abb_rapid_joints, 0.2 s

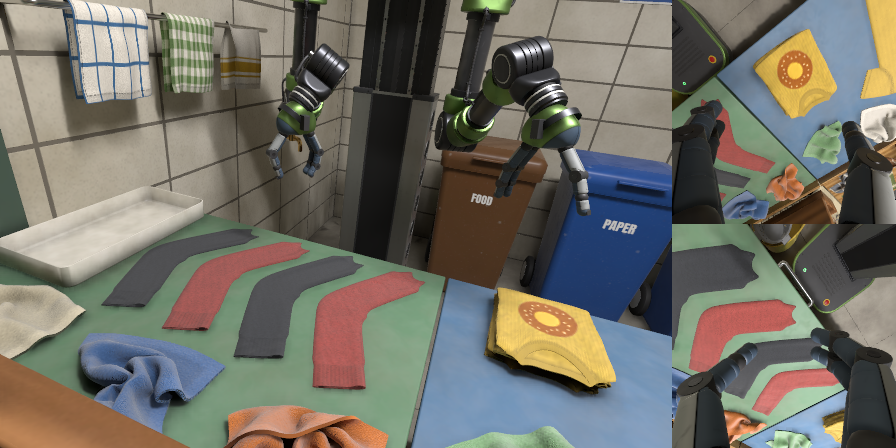R joints -35 -15 133 -38 -100 -123, 351 -110 1003, 0 0 -100, -82 57 0, 59, tips 0 -39 145, 12 37 146, -12 37 146. L joints 19 -10 138 -24 -83 -156, 401 389 1063, 11 13 -99, 63 75 17, 126, tips 0 75 145, 12 -74 147, -12 -74 147. Torso joints 726. Base. Camera 1111 264 1273, -86 -29 -43, -36 93 8
T_ROB_R: MoveAbsJ [-35.4,-14.7,133.2,-37.9,-100.1,-122.6], vmax, fine, tool0;
T_ROB_R: g_MoveTo 58.5;
T_ROB_R: Set_thumb [0.0,-38.5,145.0];
T_ROB_R: Set_index [11.5,37.1,146.4];
T_ROB_R: Set_middle [-11.5,37.1,146.4];
T_ROB_L: MoveAbsJ [18.8,-10.2,137.8,-23.5,-82.9,-155.6], vmax, fine, tool0;
T_ROB_L: g_MoveTo 126.1;
T_ROB_L: Set_thumb [0.0,75.2,145.4];
T_ROB_L: Set_index [11.5,-74.1,146.5];
T_ROB_L: Set_middle [-11.5,-74.1,146.5];
Set_torso [726.4];
Set_base [0.0,0.0,0.0];

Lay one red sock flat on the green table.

T_ROB_R: MoveAbsJ [-35.3,-14.9,133.1,-37.9,-99.8,-122.5], vmax, fine, tool0;
T_ROB_R: g_MoveTo 59.1;
T_ROB_R: Set_thumb [0.0,-38.8,145.0];
T_ROB_R: Set_index [11.5,37.8,146.4];
T_ROB_R: Set_middle [-11.5,37.8,146.4];
T_ROB_L: MoveAbsJ [18.8,-10.4,137.6,-23.6,-82.5,-155.5], vmax, fine, tool0;
Set_torso [701.1];
Set_base [0.1,0.0,0.0];
